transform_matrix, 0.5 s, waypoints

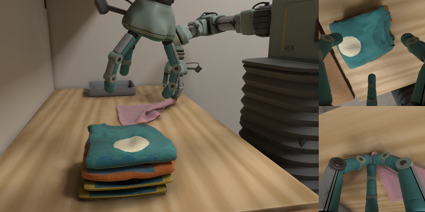R 307 -431 35, 5 -1 -100, 83 55 4, 2, tips 0 -10 144, 8 4 143, -8 4 143. L 642 126 199, 21 -23 -95, 3 -97 24, 110, tips 0 63 147, 55 -31 147, -55 -31 147. Base. Camera 800 657 289, -35 -90 -24, -93 37 0
right matrix: -0.553 0.832 0.054 0.307 0.833 0.554 -0.012 -0.431 -0.040 0.038 -0.998 0.035; gripper: 0.002; thumb: 0.000 -0.010 0.144; index: 0.008 0.004 0.143; middle: -0.008 0.004 0.143
left matrix: 0.978 0.033 0.207 0.642 0.082 -0.969 -0.233 0.126 0.193 0.244 -0.950 0.199; gripper: 0.110; thumb: 0.000 0.063 0.147; index: 0.055 -0.031 0.147; middle: -0.055 -0.031 0.147
base: 0.000 0.000 0.000

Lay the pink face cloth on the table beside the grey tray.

right matrix: -0.581 0.812 0.052 0.333 0.813 0.583 -0.010 -0.376 -0.038 0.037 -0.999 0.035; gripper: 0.015; thumb: 0.000 0.009 0.131; index: -0.015 -0.009 0.124; middle: 0.017 -0.010 0.123
left matrix: 0.978 0.033 0.207 0.642 0.082 -0.969 -0.233 0.127 0.193 0.245 -0.950 0.200; index: 0.055 -0.032 0.147; middle: -0.055 -0.032 0.147
base: -0.012 -0.037 -0.030
